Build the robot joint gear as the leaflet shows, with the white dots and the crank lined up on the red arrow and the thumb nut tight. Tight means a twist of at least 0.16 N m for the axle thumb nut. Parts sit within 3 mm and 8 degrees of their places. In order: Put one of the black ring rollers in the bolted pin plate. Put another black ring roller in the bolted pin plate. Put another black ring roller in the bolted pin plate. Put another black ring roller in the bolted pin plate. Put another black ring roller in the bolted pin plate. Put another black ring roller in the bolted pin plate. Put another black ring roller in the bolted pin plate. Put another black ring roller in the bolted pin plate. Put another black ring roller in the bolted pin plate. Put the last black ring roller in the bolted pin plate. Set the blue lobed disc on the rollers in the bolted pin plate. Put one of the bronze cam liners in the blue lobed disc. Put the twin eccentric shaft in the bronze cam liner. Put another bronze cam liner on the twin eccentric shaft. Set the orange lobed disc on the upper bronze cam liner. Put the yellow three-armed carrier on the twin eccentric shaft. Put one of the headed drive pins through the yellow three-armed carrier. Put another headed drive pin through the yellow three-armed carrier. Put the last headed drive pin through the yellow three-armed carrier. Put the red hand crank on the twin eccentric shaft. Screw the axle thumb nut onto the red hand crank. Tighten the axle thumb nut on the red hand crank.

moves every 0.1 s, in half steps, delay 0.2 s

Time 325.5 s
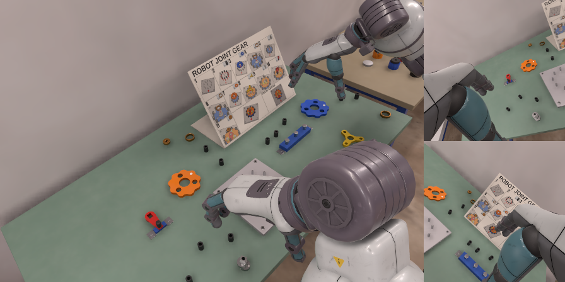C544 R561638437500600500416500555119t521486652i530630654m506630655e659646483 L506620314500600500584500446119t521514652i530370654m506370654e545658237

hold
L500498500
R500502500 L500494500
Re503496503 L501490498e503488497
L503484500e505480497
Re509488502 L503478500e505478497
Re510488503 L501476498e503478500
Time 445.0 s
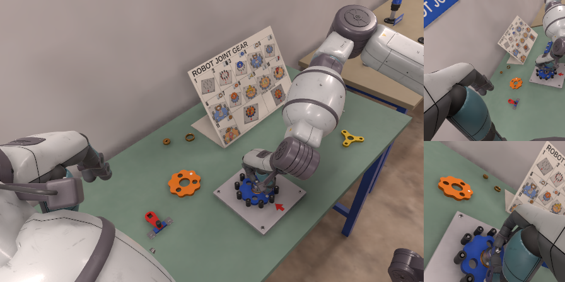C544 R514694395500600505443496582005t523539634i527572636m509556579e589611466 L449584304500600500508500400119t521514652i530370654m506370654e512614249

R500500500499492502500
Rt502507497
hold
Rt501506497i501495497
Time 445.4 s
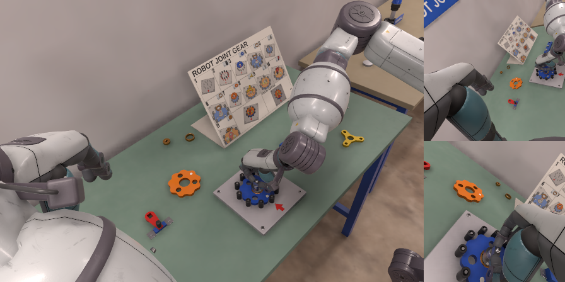C544 R514694395498600505433496574005t523539634i527572636m509556579e591611468 L449584304500600500508500400119t521514652i530370654m506370654e512614249

Rt500502499i500498499
Rt499500500i500501500
Rt500499500
Rt500498500i500501500
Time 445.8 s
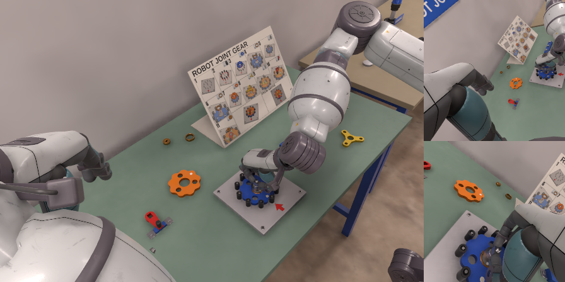C544 R514694395498600504433496574005t523539634i527572636m509556579e591611468 L449584304500600500508500400119t521514652i530370654m506370654e512614249

Rt500498500i500501500
Rt500496500i499503500
Rt500494500i499508500m500499504
Rt501492499i499511499m500499508
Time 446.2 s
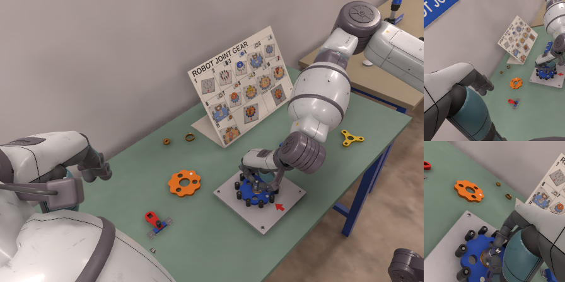C544 R514694395498600504433496574008t523536634i527574636m509556579e591611468 L449584304500600500508500400119t521514652i530370654m506370654e512614249

Rt501494500i499509499m500498509
Rt501498500m500500508
Rt500501500m500500506
hold
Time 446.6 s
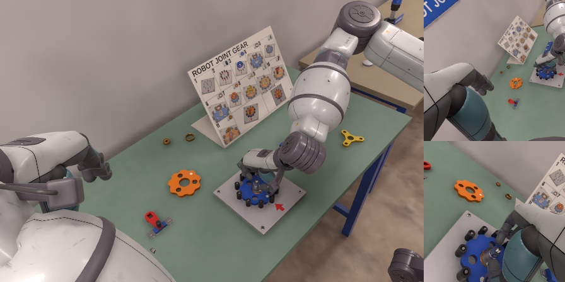C544 R514694395498600504433496574020t524529634i525585635m509554588e591611468 L449584304500600500508500400119t521514652i530370654m506370654e512614249

Rm500500502
hold
hold
R499472502t500497500i499504500m500500501
R493446505500502500500t500495500i499505500e513470500
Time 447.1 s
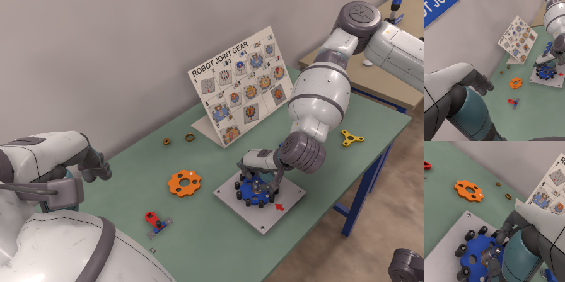C544 R514694395498600504433496574019t524530633i525586635m509554592e591611468 L449584304500600500508500400119t521514652i530370654m506370654e512614249

R469434518498510499500e506470492
R440446534498520499500i500502500e494480485
R413478550497528500500e478500476
R396508562497534500500e463518469
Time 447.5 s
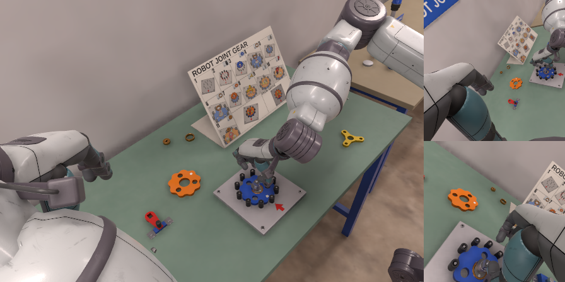C544 R508682399499600504438497579026t524526633i525590635m509554593e592606467 L450584304500600500508500400119t521514652i530370654m506370654e512614249

R390522572499536502500e456536468
R395524579499536502500e456536466
R404524586500534503500e465532470
R410522594500532503500e466536472
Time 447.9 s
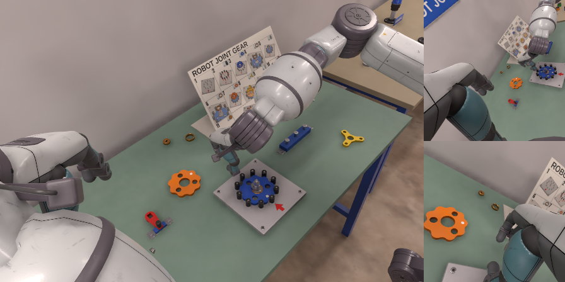C544 R486685413501600501460499592026t524526633i525591635m509554593e584612460 L449585304500600500508500400119t521514652i530370654m506370654e512614249

R418520601500532503500e468538473
R424522609500532503500e472538474
R427518611500530506500e469536469
R433522611500528506500e467542465
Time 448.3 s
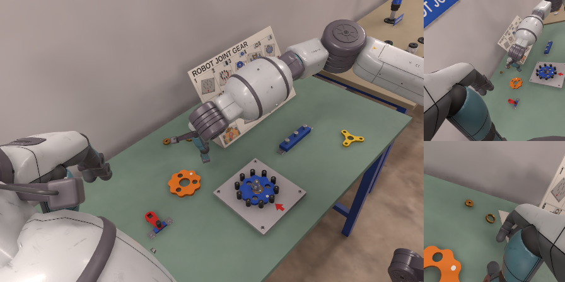C544 R468689434501600500483501599026t524526633i525591635m509554593e577619454 L449584304500600500508500400119t521514652i530370654m506370654e512614249

R441520610502528504500e464544456
R455526600502524504500e467546459
R492532569503516503500
R524532536503506503500
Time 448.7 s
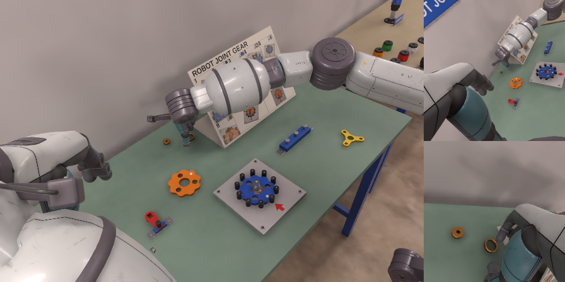C544 R456694456500600498503502600026t524526633i525591635m509554593e569629445 L449584304500600500508500400119t521514652i530370654m506370654e512614249

R527520515
R512506505
hold
hold
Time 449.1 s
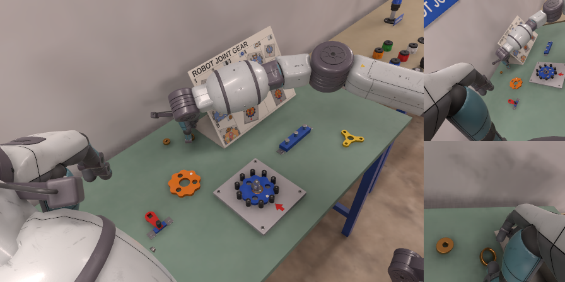C544 R459698461499600499506501600026t524526633i525591635m509554593e572630450 L450584304500600500508500400119t521514652i530370654m506370654e512614249

hold
hold
R498518499501500498500
R494532495
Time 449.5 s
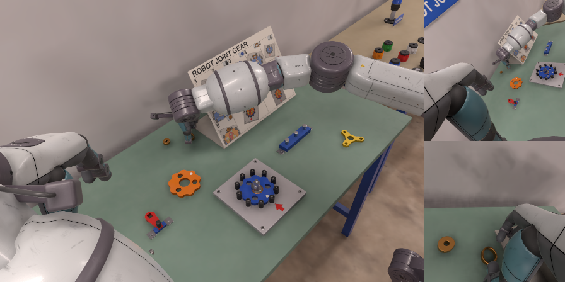C544 R459699461499600499506501600026t524526633i525591635m509554593e572630450 L449585304500600500508500400119t521514652i530370654m506370654e512614249

R494528495
R497510497
hold
hold
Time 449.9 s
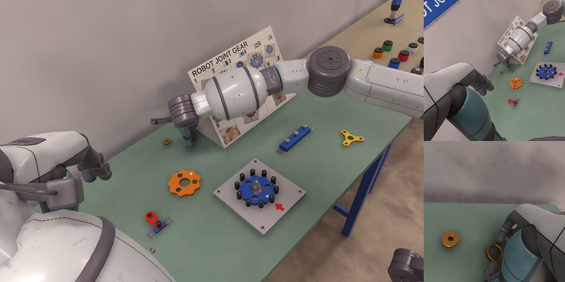C544 R458703460500600500506500600026t524526633i525591635m509554593e571633449 L449585304500600500508500400119t521514652i530370654m506370654e511614249

hold
hold
R500500500501500498500
R502500501
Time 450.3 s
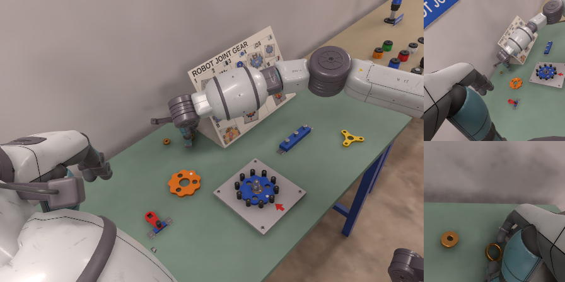C544 R458703460500600500506500600026t524526633i525591635m509554593e571633449 L449584304500600500508500400119t521514652i530370654m506370654e512614249

hold
hold
hold
hold
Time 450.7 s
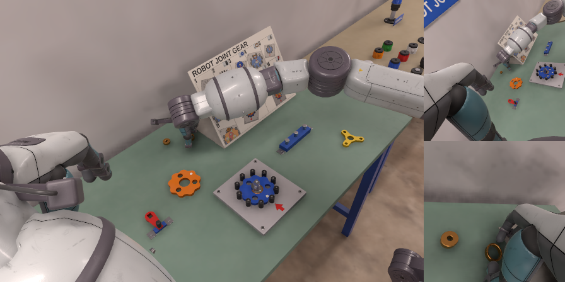C544 R458703460500600500506500600026t524526633i525591635m509554593e571633448 L449584304500600500508500400119t521514652i530370654m506370654e512614249

Rt500502500i500498500
Rt500505500i500495500
Rt500509500i501491500
Rt500511500i501490500
Ri501495500
Rt500502500i500499500
Rt501496498i501497498m500500499
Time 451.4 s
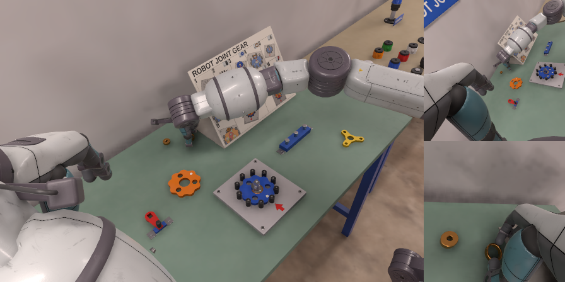C544 R458703460500600500506500600014t524533634i525583636m509554593e571633448 L449584304500600500508500400119t521514652i530370654m506370654e512614249

Rt501498498i501494497m500500496
R498498499t501501498i501493497
R489478488i500496499m500500496
R482460472500496500500t500506498i501494499m500500496
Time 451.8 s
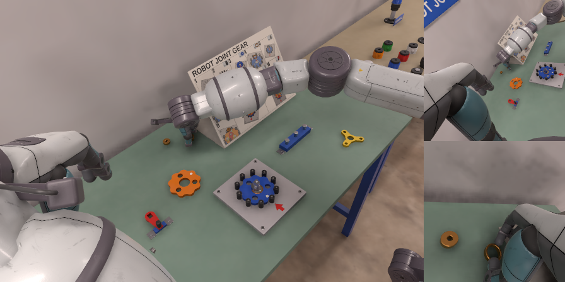C544 R458703460500600500506500600016t524531633i526580635m509554591e571633448 L449585304500600500508500400119t521514652i530370654m506370654e512614249

R502460444500484500500i501493498m500500496e510462506
R533472420500470500500t499506498i501492497m500500496e534450544
R556476406500462500500m500500496e546448560
R563478397498460499500e544454553
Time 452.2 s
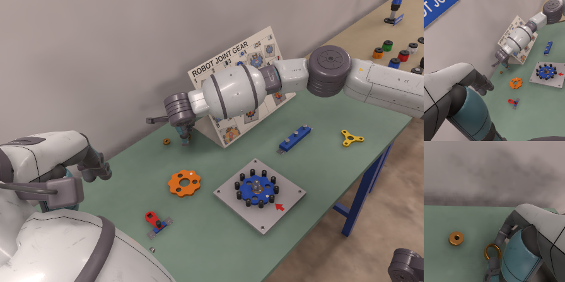C544 R458697452500600501498499600015t525533633i526581636m509554586e573627450 L449585303500600500508500400119t521514652i530370654m506370654e512614249

R567478392498458499500m500500496e539460543
R570476392497458497500e539460538
R578476395497456497500e542462538
R584474403497454497500m500501498e542468538
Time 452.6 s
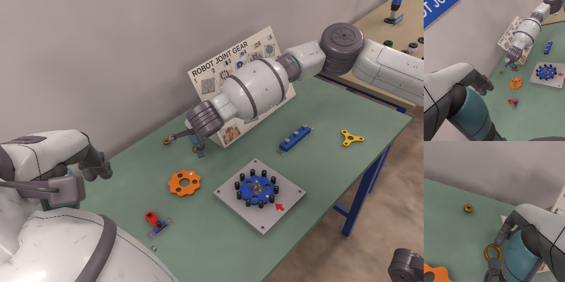C544 R471692430499600502469498595015t524533634i526581636m509554581e582617460 L449584304500600500508500400119t521514652i530370654m506370654e512614249

R592474410497452497500e546468539
R597472419497452497500e551472542
R604472426497450497500e556472545
R608472431497448497500e561478549
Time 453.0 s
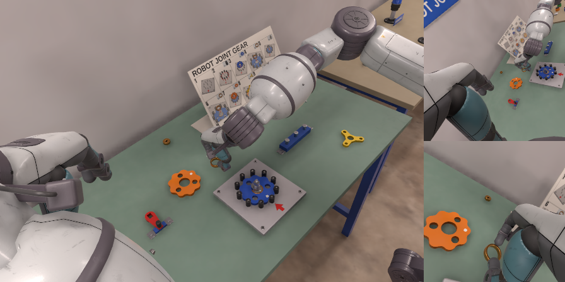C544 R489686410499600502439498579015t524533634i526581636m509555579e591610468 L449584304500600500508500400119t521514652i530370654m506370654e511614249

R596484442498454496500e550486540
R577504455498464496500e535498530
R546524473497478497500
R519540490
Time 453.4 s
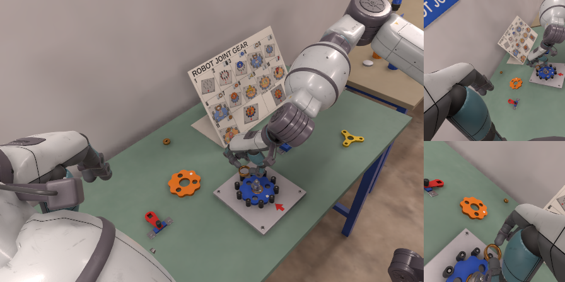C544 R510682397499600502416499554015t524533634i526581636m509555579e601607475 L450584304500600500508500400119t521514652i530370654m506370654e512614249

R503534500
R500516500
hold
hold
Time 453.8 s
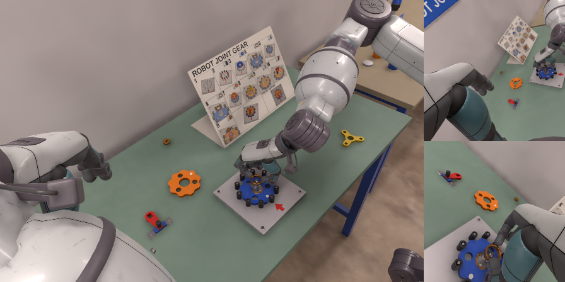C544 R514688395500600500412500548015t524533634i526581636m509555579e601610477 L449585304500600500508500400119t521514652i530370654m506370654e511614249

hold
hold
R497510503
R496520505
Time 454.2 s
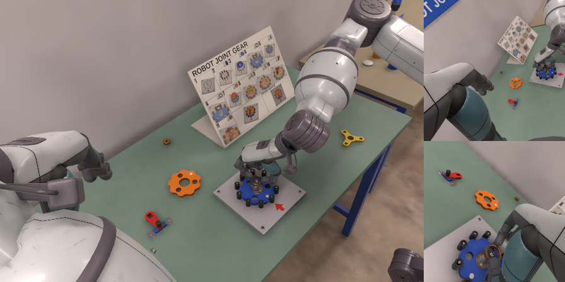C544 R514688395500600500413500548015t524533634i526581636m509555579e601610477 L449584304500600500508500400119t521514652i530370654m506370654e512614249

R496528505
R497526503e496506499
R499516502e497500497
Re498502499
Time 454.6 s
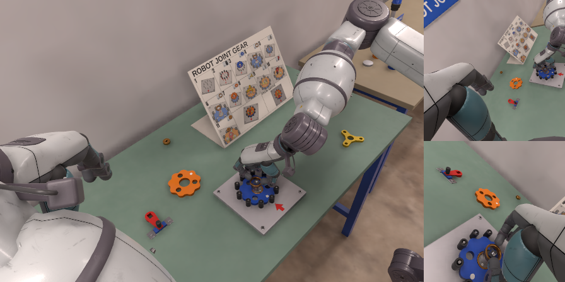C544 R513692396500600500413500548015t524533634i526581636m509555579e600613477 L449584304500600500508500400119t521514652i530370654m506370654e512614249

R500500500
hold
R499500502499500502500
R502500504491500505500
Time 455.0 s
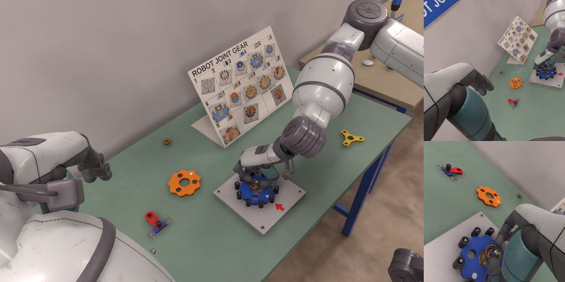C544 R513693396500600500413500548015t524533634i526581636m509555579e600613477 L449584304500600500508500400119t521514652i530370654m506370654e512614249

R505502507484500510500
R505506507485500508500
R500508503
R497506497500500500500
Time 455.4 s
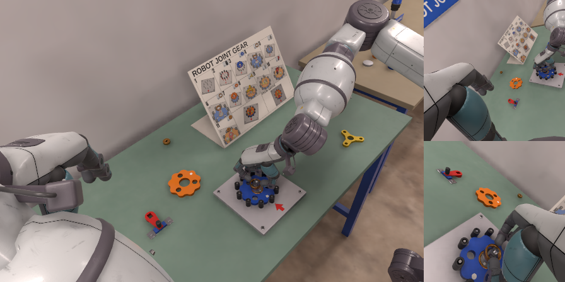C544 R513694396496600493413500548015t524533634i526581636m509555579e605617482 L449585304500600500508500400119t521514652i530370654m506370654e512614249

R495504496504500498500
R497504497509500495500
R498502499514500493500e477478475
R498504499511500493500
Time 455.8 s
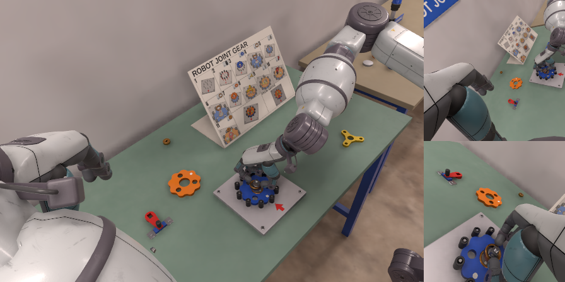C544 R513695396496600493413500548015t524533634i526581636m509555579e603617481 L449585304500600500508500400119t521514652i530370654m506370654e512614249

R498506499507500495500
R500508500504500498500
R500506500
hold
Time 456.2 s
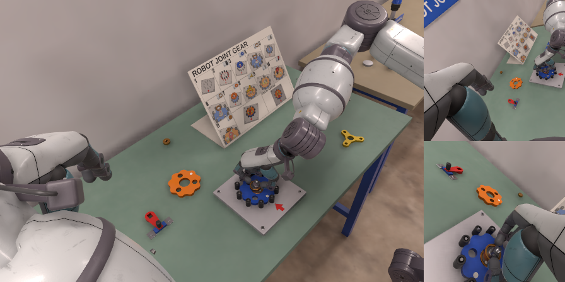C544 R513696396500600500412500548015t524533634i526581636m509555579e600615478 L449585304500600500508500400119t521514652i530370654m506370654e512614249

hold
hold
Rt500503499i501496499
Rt501500500i500499500
Rt500499500i500501500
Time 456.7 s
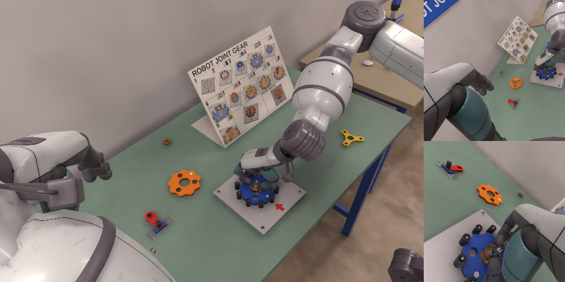C544 R513696396500600500413500548015t524533634i526581636m509555579e600615477 L449584304500600500508500400119t521514652i530370654m506370654e512614249

hold
Rt500498500i500502500
Rt500496500i499505500m500499505
Rt500497499i499505499m500498509
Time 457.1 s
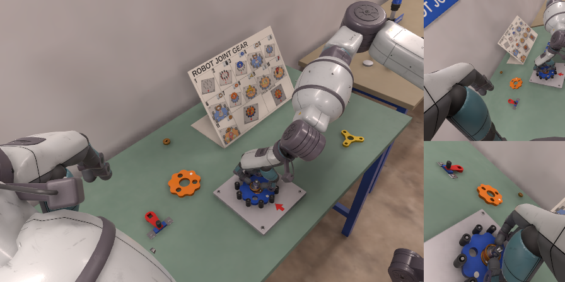C544 R513696396500600500412500548017t524531634i526582636m509555579e600615477 L449584304500600500508500400119t521514652i530370654m506370654e512614249

Rt500499499m500498509
Rm500500508
Rt500501500m500501506
hold
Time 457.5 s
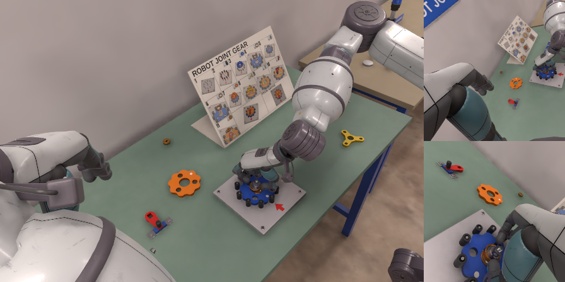C544 R513696396500600500413500548021t524529633i525587635m509553589e600615477 L449584304500600500508500400119t521514652i530370654m506370654e512614249

hold
R499472502t500496500i499504500
R496442502t500493502i499507502e511466496
R485420503t497490508i498509507e512454492
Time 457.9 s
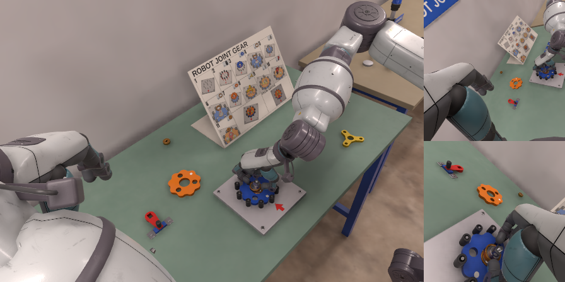C544 R513695396500600500412500548022t524529633i525588635m509554592e600614478 L449585304500600500508500400119t521514652i530370654m506370654e512614249

R471420504501498498500t496490514i497508512e506460490
R451438509501482498500t498491515i498510516e507480498
R436464511500464500500t500492511i499509511e508506509
R426490516497448500500t502489506i500511506e507528516
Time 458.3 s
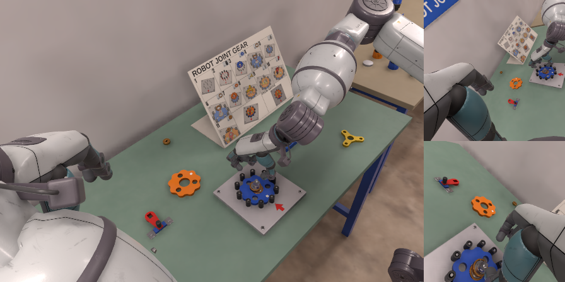C544 R507679397500600501410500544041t521516647i522600649m509554592e602607476 L450584303500600500508500400119t521514652i530370654m506370654e512614249

R418508517497436500500t501489503i500510502e502546520
R406524518499432502500t502488501i500511501e487556510
R395534519499432502500t502488500i500510500e473552495
R395538519497438503500t499488500i500510500e462558486
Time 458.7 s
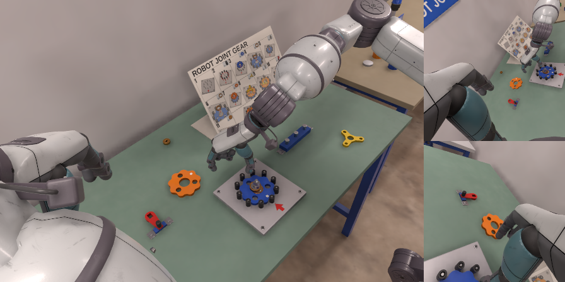C544 R490679400501600501400501503061t522503653i521615655m509554592e601614478 L449584304500600500508500400119t521514652i530370654m506370654e512614249

R400530520497442503500t498491500i500508499e459564481
R408534517497444503500e445580469
R409530518497444503500i500501500e437590457
R413530516499448502500e433604443
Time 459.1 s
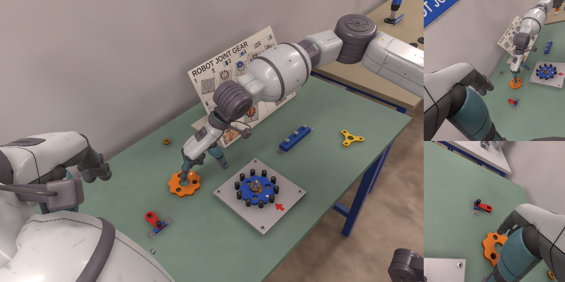C544 R469686403501600501409501460079t522490653i521626654m509554592e591627473 L449585304500600500508500400119t521514652i530370654m506370654e511615249

R436540511499462502500e447600448
R462550505499478502500
R482534503
hold
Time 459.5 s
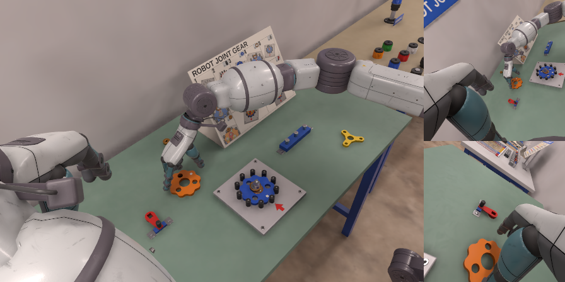C544 R455694406500600499424499435079t522490653i521626654m509554592e580646463 L449585304500600500508500400119t521514652i530370654m506370654e512614249

hold
R501500498502500501500
R500504500
R503520500
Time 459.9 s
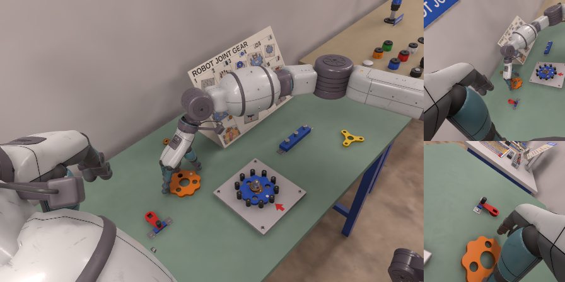C544 R455695406500600499424499435079t522490653i521626654m509554592e579647462 L449584304500600500508500400119t521514652i530370654m506370654e512614249

R506536500502502501500
R506530500
R503512500
hold
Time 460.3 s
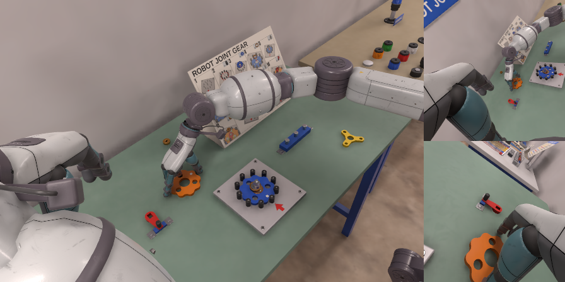C544 R455700406499600500424499435079t521490653i521626654m509554593e580649463 L449585304500600500508500400119t521514652i530370654m506370654e512614249

hold
hold
R500506500
Rt501499500
hold
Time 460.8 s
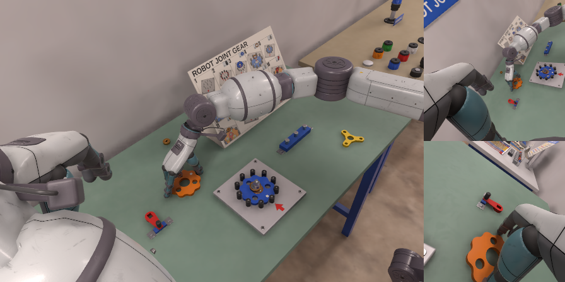C544 R456700406499600500424499435080t521490653i521626654m509554592e580649463 L449584304500600500508500400119t521514652i530370654m506370654e512614249

hold
R497504503497498500500
R499502504
hold
hold
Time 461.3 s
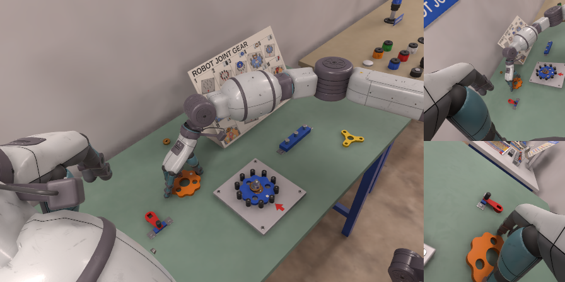C544 R455700406499600500424499435080t522490653i521626654m509554593e580650463 L449584304500600500508500400119t521514652i530370654m506370654e512614249

R499504502
hold
Rt499501500i500498500
Rt499505500i500495500
Rt499509500i500492500
Rt499511500
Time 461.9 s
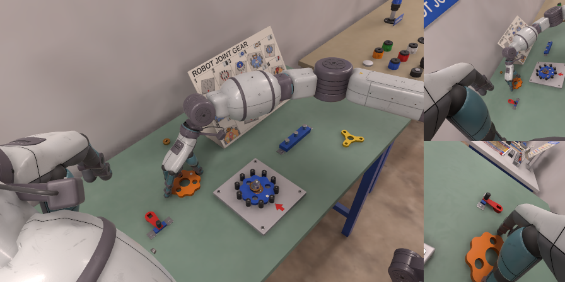C544 R455700406499600499424499435078t522491653i521624654m509554593e580650463 L449584304500600500508500400119t521514652i530370654m506370654e512614249

Ri500492501
Rt500510500i500497501
Rt500502501i500493501
Rt500507502i500488501m500500496
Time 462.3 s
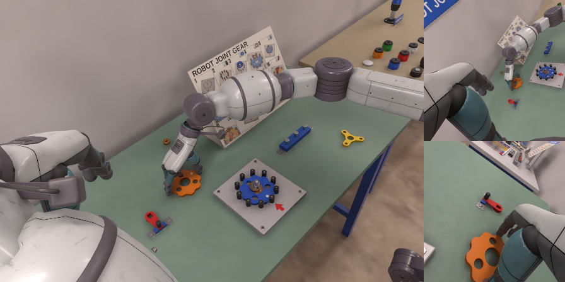C544 R455700406499600500424499435069t521497653i521618654m509554593e580650463 L450584304500600500508500400119t521514652i530370654m506370654e512614249

Rt500511503i501484502
Rt500513502i501486501m500500496
R500508503t500515502i501486501m500500496
R500510503m500500496
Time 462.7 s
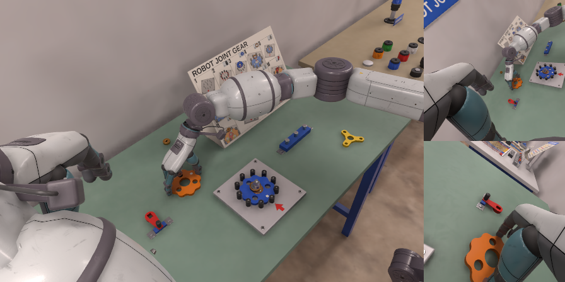C544 R455700406499600499424499435068t521496654i521615655m509554589e580650463 L449584304500600500508500400119t521514652i530370654m506370654e512614249

Rt501513502i501486501m500500496
Rm500500496
hold
Rm500500496
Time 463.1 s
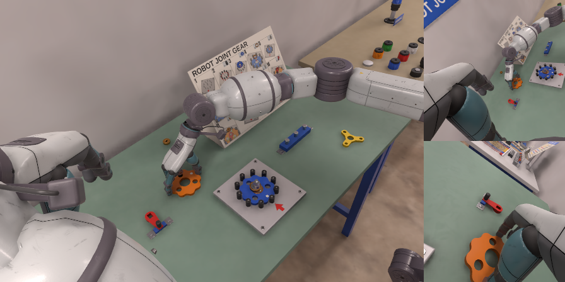C544 R455700406499600499424499435068t521496654i521615655m509554584e580650463 L450584304500600500508500400119t521514652i530370654m506370654e512614249

hold
hold
R499508502m500502498
R499504502
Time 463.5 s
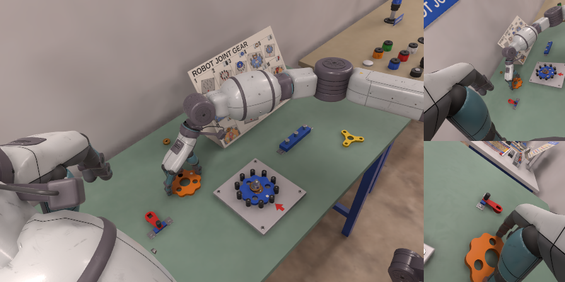C544 R455700406499600499424499435068t521496654i521615655m509555579e580650463 L449584304500600500508500400119t521514652i530370654m506370654e512614249

R500498503
R502490501t500514501
R511470499499504502500
R522454495499512502500e518464525
R536456494500530500500
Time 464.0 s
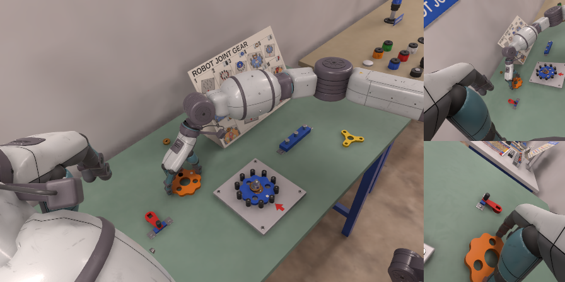C544 R456698406499600499424499436069t521497654i521615655m509556578e581649464 L449585304500600500508500400119t521514652i530370654m506370654e512614249

R547472490500548500500
R556482489500558500500
R562484489499560502500e540456536
R564482489499562502500
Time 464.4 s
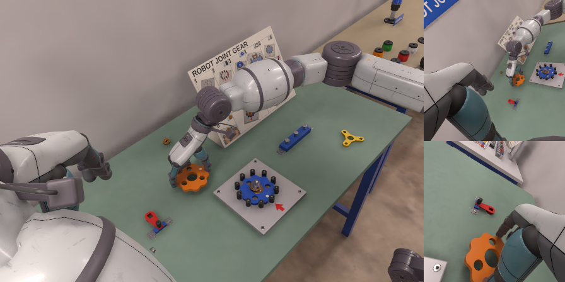C544 R465691404499600500408499462069t521497653i521615655m509556578e589637473 L449584304500600500508500400119t521514652i530370654m506370654e512614249

R568480487498564499500
R571478484500566497500
R573476485501568498500e505452497
R573478485501570498500e494450485 Le500500500
